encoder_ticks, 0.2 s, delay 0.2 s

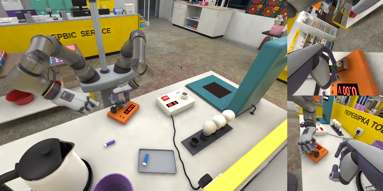R joints 7 42 43 20 82 -46, 587 -284 152, -23 25 -94, 74 68 0, 7, tips 17 31 113, 25 71 115, 6 36 98, -11 31 88. L joints -25 58 59 36 65 -128, 541 -126 42, 27 -39 -88, 65 75 -13, 0, tips 17 -37 113, 24 -62 114, 6 -33 88, -11 -29 77. Camera 1084 -318 600, -63 43 -64, 54 84 2
2129,2522,2543,2279,2982,1524,7,17,31,113,25,71,115,6,36,98,-11,31,88,1764,2705,2724,2453,2782,590,0,17,-37,113,24,-62,114,6,-33,88,-11,-29,77

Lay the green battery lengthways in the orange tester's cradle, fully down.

2129,2522,2542,2278,2982,1524,6,17,31,112,25,71,115,5,36,98,-11,31,88,1768,2704,2760,2465,2738,577,0,17,-39,111,24,-61,113,5,-33,87,-11,-29,76
